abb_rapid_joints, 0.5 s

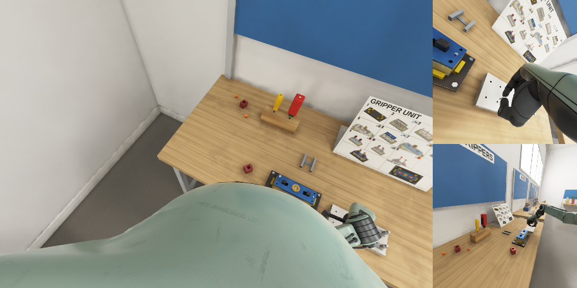R joints 61 6 91 8 -63 -36, 365 -449 59, -16 -15 -98, 86 -51 -6, 0, tips 22 41 129, 25 64 132, 8 54 77, -13 51 68. Torso joints 828. Base. Camera 95 15 942, 49 12 -86, 24 -97 0
MoveAbsJ [60.6,5.8,91.1,8.2,-62.6,-35.6], vmax, fine, tool0;
g_MoveTo 0.0;
Set_thumb [21.6,40.6,129.5];
Set_index [24.8,63.7,131.6];
Set_middle [8.4,53.7,76.6];
Set_ring [-13.4,50.6,68.4];
Set_torso [827.7];
Set_base [0.0,0.0,0.0];

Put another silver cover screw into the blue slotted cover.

MoveAbsJ [45.2,1.9,100.3,-15.8,-71.0,6.4], vmax, fine, tool0;
Set_thumb [22.9,49.4,125.4];
Set_index [25.9,55.7,127.1];
Set_middle [8.4,54.1,76.2];
Set_ring [-13.4,51.4,66.8];
Set_base [-0.1,0.0,0.0];
